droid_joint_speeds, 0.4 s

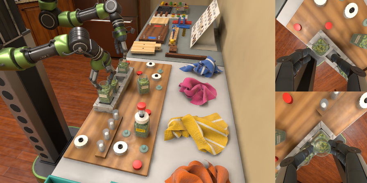R joints -22 -11 114 20 -69 149, 406 -52 146, -2 -1 -100, -62 -78 2, 36, tips 0 -26 145, 12 27 147, -12 27 147. L joints 10 -15 119 34 -83 122, 404 215 159, 0 0 -100, 64 -77 0, 54, tips 0 36 146, 12 -35 146, -12 -35 146. Torso joints 825. Base. Camera 740 -679 650, -21 75 -63, 97 25 -3

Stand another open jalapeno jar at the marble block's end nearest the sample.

[0.00, 0.00, -0.07, 0.01, 0.07, -0.03, 0.83, 0.000, 0.000, 0.000, 0.000, 0.000, 0.000, 0.000, 0.000, 0.000, 0.00, 0.00, 0.00, 0.00, 0.00, 0.00, 0.57, 0.000, 0.000, 0.000, 0.000, 0.000, 0.000, 0.000, 0.000, 0.000, 0.000, 0.000, 0.000, 0.000]
